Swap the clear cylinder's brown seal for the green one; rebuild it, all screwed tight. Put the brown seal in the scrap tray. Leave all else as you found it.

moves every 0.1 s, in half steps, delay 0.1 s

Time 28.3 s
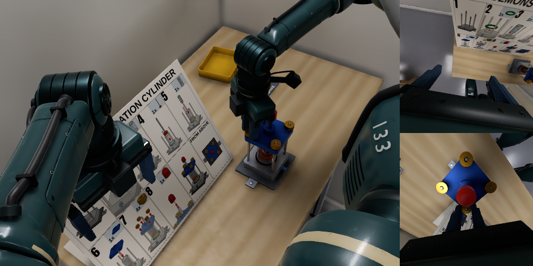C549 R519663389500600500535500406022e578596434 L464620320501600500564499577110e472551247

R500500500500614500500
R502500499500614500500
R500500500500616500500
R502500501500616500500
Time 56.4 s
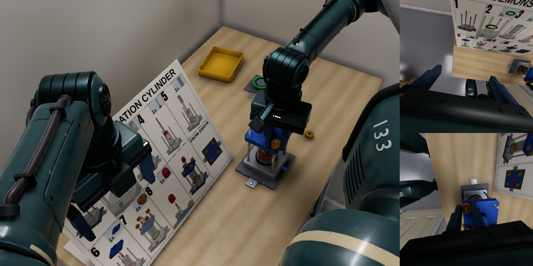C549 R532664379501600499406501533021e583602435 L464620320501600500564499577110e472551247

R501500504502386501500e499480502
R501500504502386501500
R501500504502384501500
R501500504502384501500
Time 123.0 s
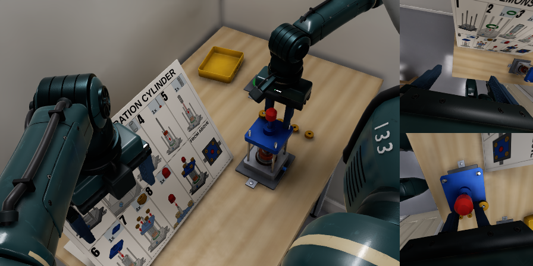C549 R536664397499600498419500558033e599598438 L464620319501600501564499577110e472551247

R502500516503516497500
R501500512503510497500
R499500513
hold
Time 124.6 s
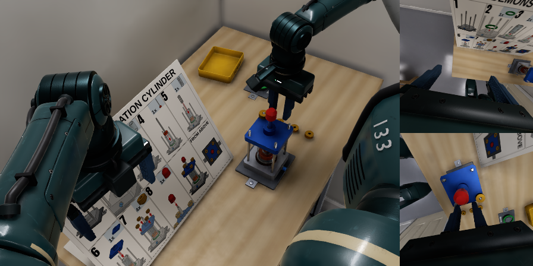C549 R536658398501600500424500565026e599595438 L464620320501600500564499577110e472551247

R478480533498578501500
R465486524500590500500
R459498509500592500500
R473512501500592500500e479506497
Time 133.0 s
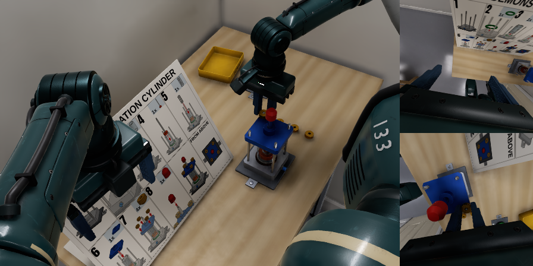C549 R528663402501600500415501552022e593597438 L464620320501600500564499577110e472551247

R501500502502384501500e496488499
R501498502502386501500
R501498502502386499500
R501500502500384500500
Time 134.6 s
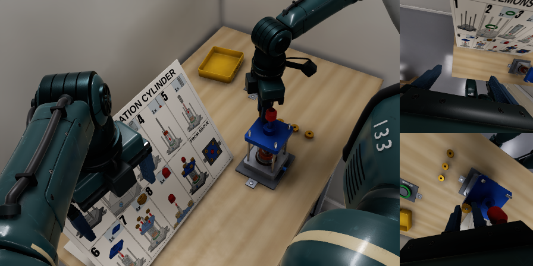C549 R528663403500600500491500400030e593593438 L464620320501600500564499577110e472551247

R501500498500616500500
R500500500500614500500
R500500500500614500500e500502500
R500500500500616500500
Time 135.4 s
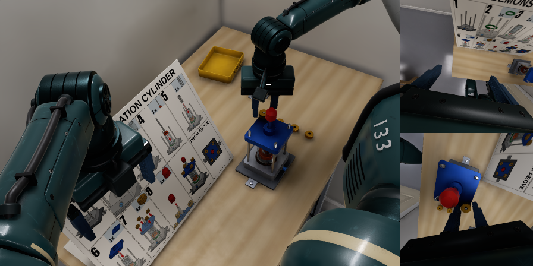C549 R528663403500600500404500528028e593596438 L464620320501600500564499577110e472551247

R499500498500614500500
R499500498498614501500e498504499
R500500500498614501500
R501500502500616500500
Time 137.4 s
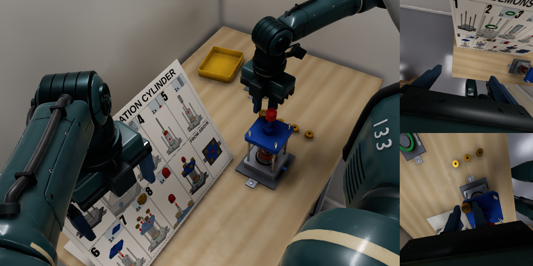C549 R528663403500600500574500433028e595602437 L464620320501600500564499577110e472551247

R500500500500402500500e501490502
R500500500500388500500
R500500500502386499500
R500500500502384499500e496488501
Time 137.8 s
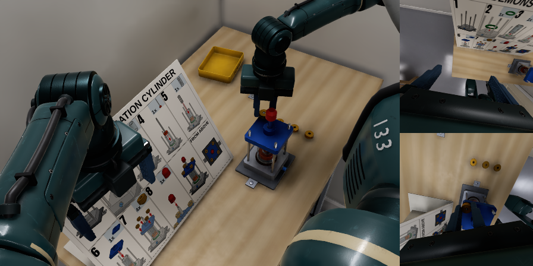C549 R528663403500600500600500495022e594601437 L464620320501600500564499577110e472551247

R500500500500384500500
R500500500500384500500
R500500500500386500500
R500500500500386500500e498492501
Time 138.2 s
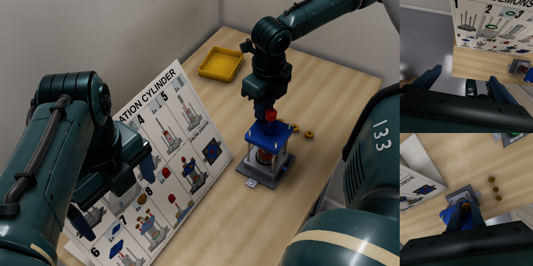C549 R528663403500600500567500574022e594599437 L464620320501600500564499577110e472551247

R500500500500384500500
R500500500502384499500e501490502
R501500502502386499500
R501500502500386500500
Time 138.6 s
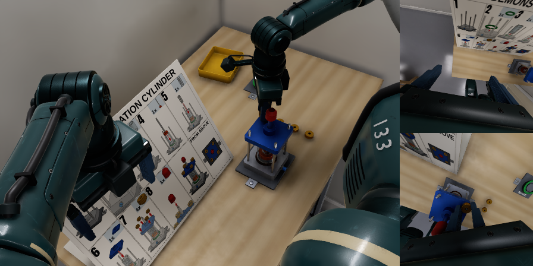C549 R528663402500600500485501599022e594598438 L464620320501600500564499577110e472551247

R501500502502386499500e501490502
R501500502502384499500
R501500502502384499500
R501500502502386501500e502490501
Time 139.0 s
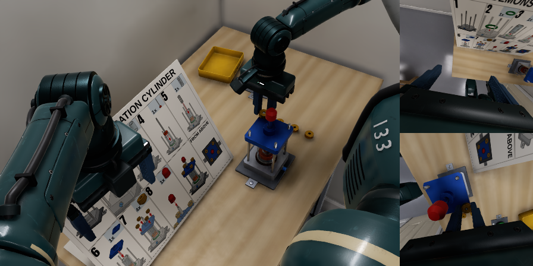C549 R528663402501600500409501542022e593596438 L464620320501600500564499577110e472551247

R501500502502386501500
R501500502502384499500
R501500502502384499500
R499500502501386502500e500492500
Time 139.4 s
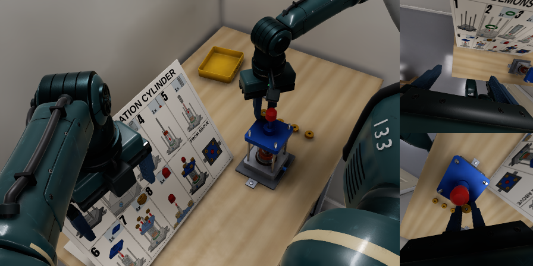C549 R528663402501600500406501467022e593595438 L464620320501600500564499577110e472550247

R499500502500386500500
R499500502502384501500
R499500502502384501500e502492501
R499500502502386499500
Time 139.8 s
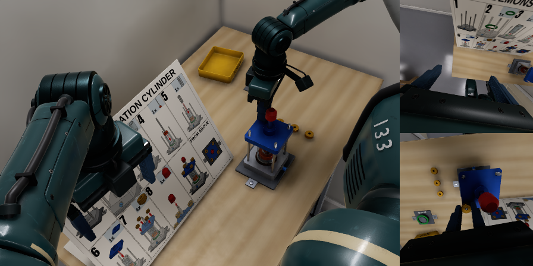C549 R528663402500600500466500406022e593594438 L464620320501600500564499577110e472551247

R499500502502394499500
R498500501500434500500
R498500501500476500500
hold
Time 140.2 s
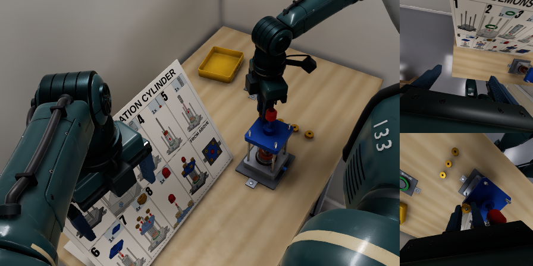C549 R528663403500600500526500404022e593593438 L464620320501600500564499577110e472551247

hold
R498500501501550502515e500496500
R498500501501600502506
R500500500500616500500
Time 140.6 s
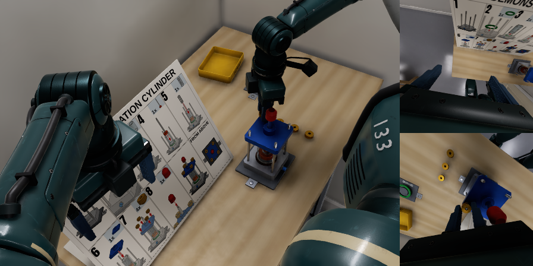C549 R528663403499600500491500400029e593593438 L464620320501600500564499577110e472551247

R502502499500614500500
R500500500500614500500e500504500
R500500500498616501500
R500500500498616501500e500500500
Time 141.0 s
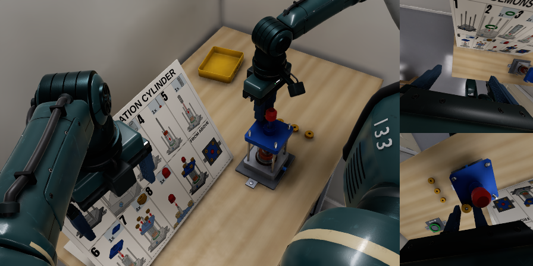C549 R528663403500600500424500435028e593594438 L464620320501600500564499577110e472550247

R500500500500614500500
R500500500500614500500
R500500500498614501500
R500500500498616501500
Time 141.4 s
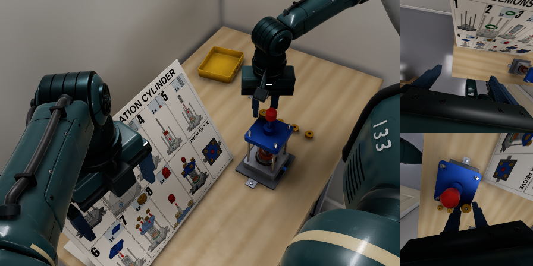C549 R528663403500600500401500517028e593595438 L464620320501600500564499577110e472551247

R500500500499616498500e496502499
R500500500499614498500
R500500500500614500500
R500500500500616500500
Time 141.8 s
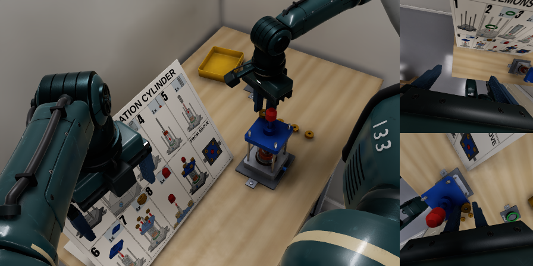C549 R528663403501600500450500587028e593596438 L464620320501600500564499577110e472551247

R500500500498616501500e502504499
R500500500498614501500
R500500500500614500500
R500500500500614500500e504504501
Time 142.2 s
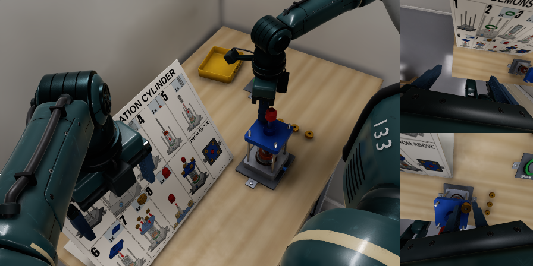C549 R528663403500600499536501593028e594598438 L464620320501600500564499577110e472551247

R500500500500614500500
R500500500500616500500
R499502498500616500500
R500500500500614500500e500504500
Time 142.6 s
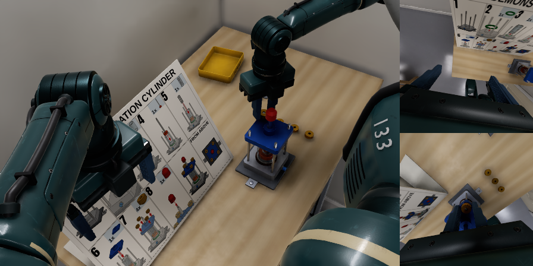C549 R528663403500600500595500532028e594600437 L464620320501600500564499577110e472550247

R500500500501614502500
R500500500501616502500
R500500500498608501500e502506499
R500500500498566501500
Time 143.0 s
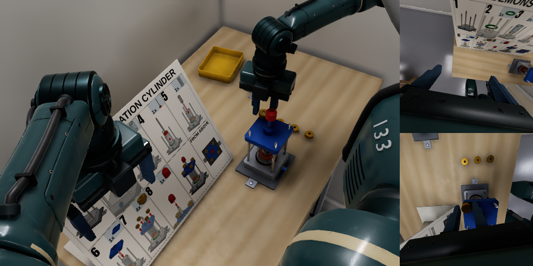C549 R528663403500600500585500448028e594602437 L464620320501600500564499577110e472551247

R500500500500522500500
hold
hold
R500500500500450500472
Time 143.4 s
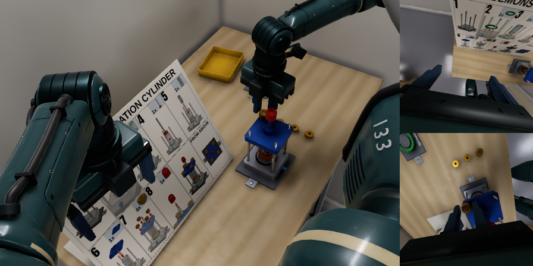C549 R528663403500600500574500432028e595602437 L464620320501600500564499577110e472551247

R500500500500402500500
R500500500500386500500e501488502
R500500500500386500500
R500500500502386499500
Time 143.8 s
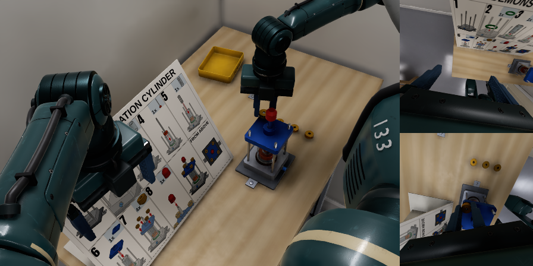C549 R528663403500600500600500495022e594601437 L464620320501600500564499577110e472551247

R500500500502384499500
R500500500500384500500e501488502
R500500500500384500500
R500500500502384499500
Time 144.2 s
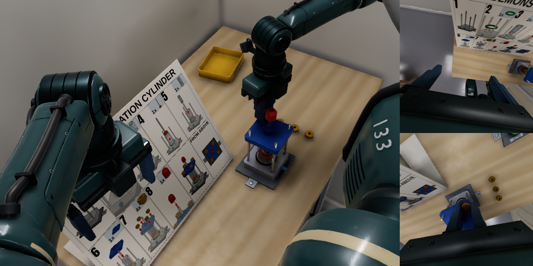C549 R528663403500600499567500574022e594599438 L464620320501600500564499577110e472551247

R500500500500386500500
R501500502500386500500e498488501
R501500502502384499500
R501500502502384499500
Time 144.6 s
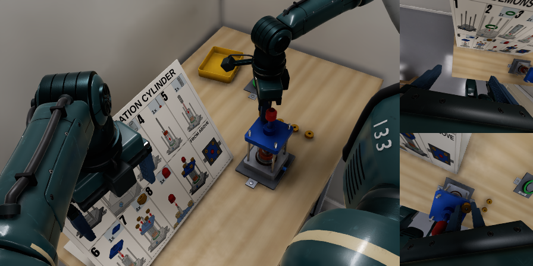C549 R528663402500600499485501599022e594597438 L464620320501600500564499577110e472551247

R501500502502386499500
R501500502502386499500e498492501
R501500502502386501500
R501500502502384501500
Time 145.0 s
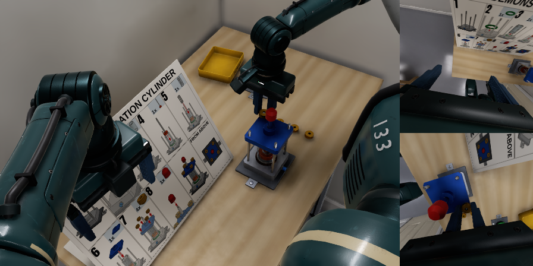C549 R528663402501600500415501552022e593596438 L464620320501600500564499577110e472551247

R501500502502384499500e498490501
R501500502502386499500
R501500502500386500500
R501500502500384500500e500494500
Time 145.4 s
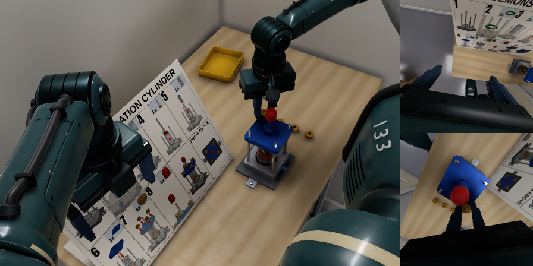C549 R528663402501600500410500457022e593595438 L464620320501600500564499577110e472551247

R499500502502384501500
R499500502502384501500
R499500502500386500500e498488501
R499500502502386499500
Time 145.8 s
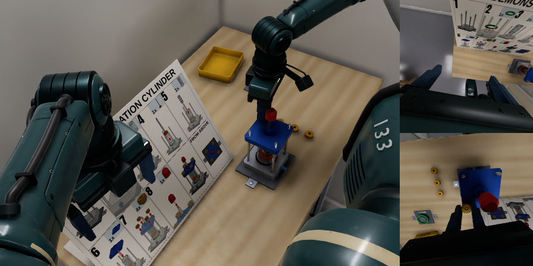C549 R528663403500600500466500406022e593594438 L464620320501600500564499577110e472551247

R498500501502394501500
R498500501500434500500
R498500501500476500500
hold
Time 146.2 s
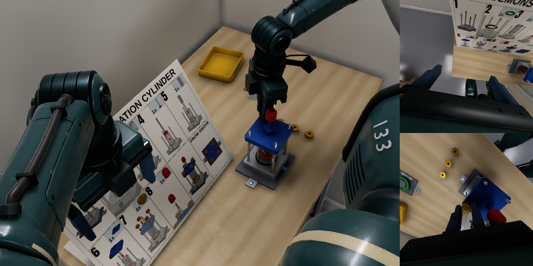C549 R528663403500600500526500404022e593593438 L464620320501600500564499577110e472551247

hold
R498500501501550502514
R498500501501598502506
R502500499500614500500e500502500
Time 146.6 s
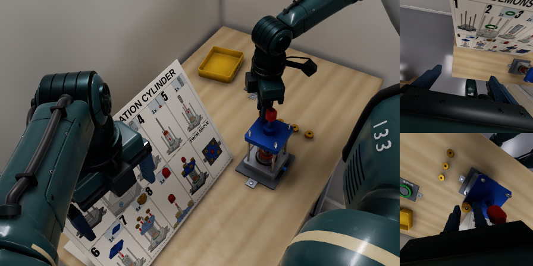C549 R528663403499600500502500400032e593593438 L464620320501600500564499577110e472551247

R502500499500616500500
R500500500500616500500
R500500500498614501500e500500500
R500500500498614501500
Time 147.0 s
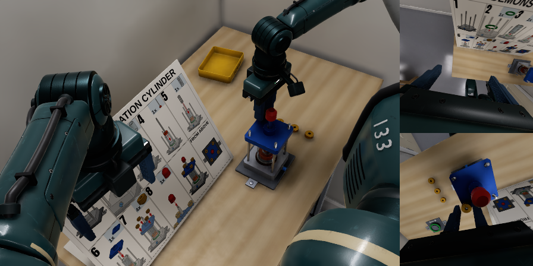C549 R528663403500600500424500435028e593594438 L464620320501600500564499577110e472551247

R500500500500616500500
R500500500500616500500
R500500500500614500500
R500500500498614501500e498502499
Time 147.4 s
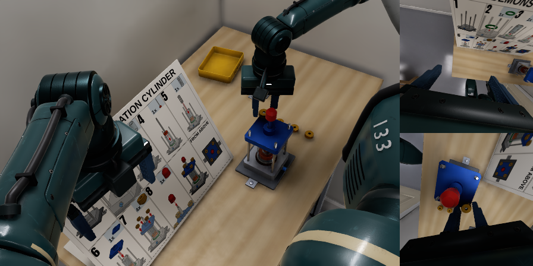C549 R528663403500600500402500517028e593595438 L464620320501600500564499577110e472551247

R500502500498616501500
R500500500500616500500
R500500500500614500500
R500500500498614501500e502504499
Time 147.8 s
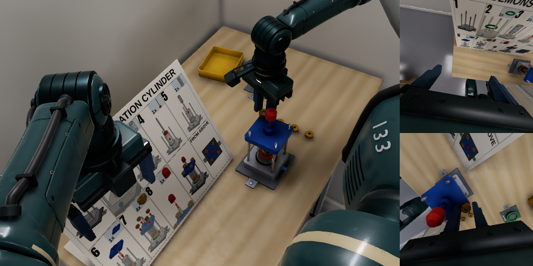C549 R528663403500600500451500587028e593596438 L464620320501600500564499577110e472551247

R500500500498616501500
R500500500500616500500
R500500500500614500500
R500500500498614501500e504502501
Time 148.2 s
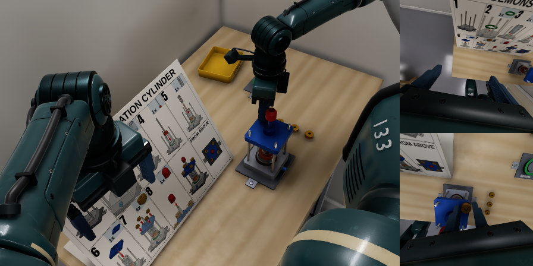C549 R528663403500600500536500593028e594598438 L464620320501600500564499577110e472551247

R502500499498614501500
R500500500500614500500
R500500500500616500500
R500500500498616501500e502504499
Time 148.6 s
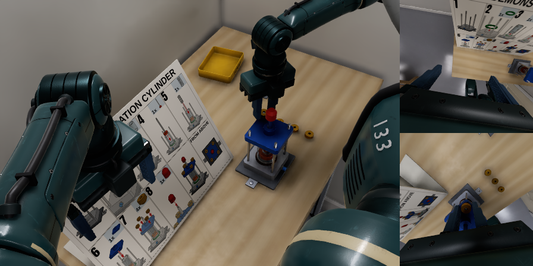C549 R528663403500600500598500521028e594600437 L464620320501600500564499577110e472551247

R500500500498614501500
R500500500500614500500
R500500500500606500500
R500500500500566500500
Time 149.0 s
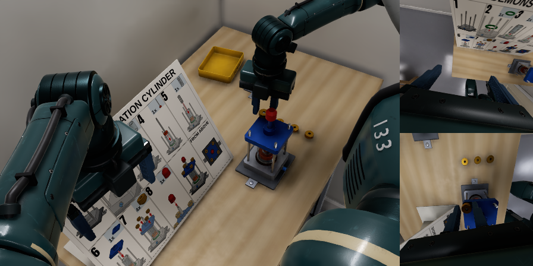C549 R528663403500600500580500440028e595602437 L464620320501600500564499577110e472551247

R500500500500524500500
hold
hold
R500500500500450500472e498490501
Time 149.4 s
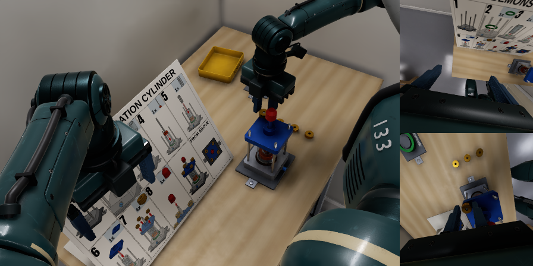C549 R528663403500600500573500432028e595602437 L464620320501600500564499577110e472551247

R500500500500400500500
R500500500500386500500
R500500500500386500500
R500498500502384499500e496488501
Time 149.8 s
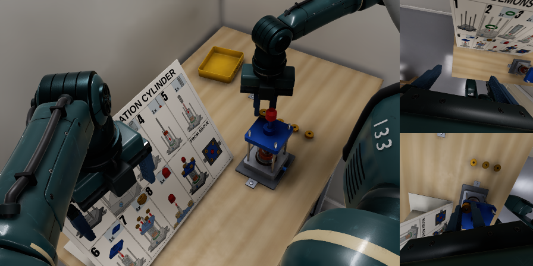C549 R528663403500600499600500495022e595601437 L464620320501600500564499577110e472551247

R500498500502384499500
R500496500500386500500
R500494500500386500500e498488501
R500494500500384500500
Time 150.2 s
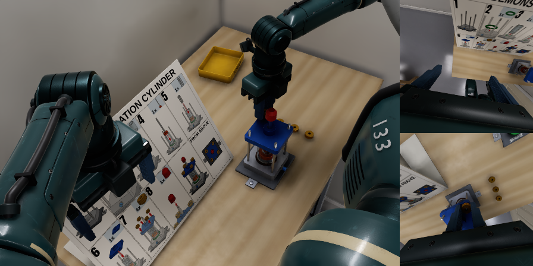C549 R528663403500600499559500581021e594598438 L463620320501600500564499577110e472551247

R502492499500384500500
R502492499502386499500e501488502
R502492501502386499500e498486501
R502492501500384500500e502488501
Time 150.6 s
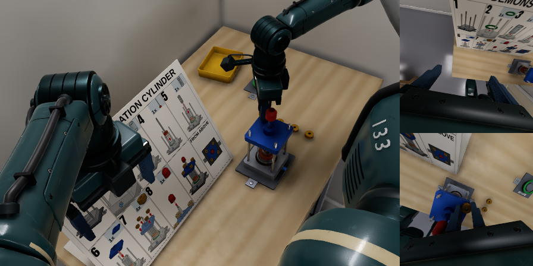C549 R528662402500600500486501599021e594597438 L463620320501600500564499577110e472551247

R501492502502384499500e498490501
R501492502502386499500e501490502
R501492502502386499500e498490501
R501492502502386501500e500492500
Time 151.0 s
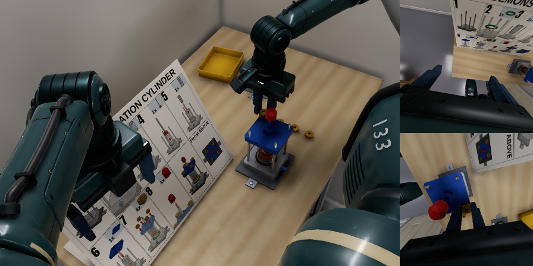C549 R528662402501600499415501552021e593596438 L463620320501600500564499577110e472551247

R501492502502384501500e500490500
R501492502502384499500e498488501
R501494502502386499500e502492501
R501500502500386500500
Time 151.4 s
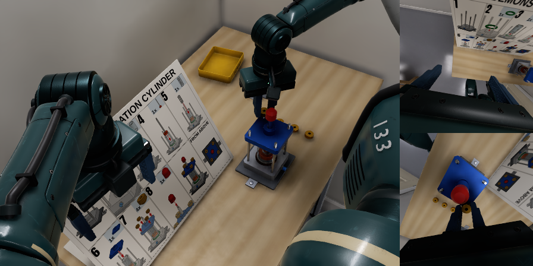C549 R528661402500600500406501467021e593594438 L464620320501600500564499577110e472551247

R501500502500384500500
R501500502500384500500e500494500
R498500501502386499500
R498500501502386499500
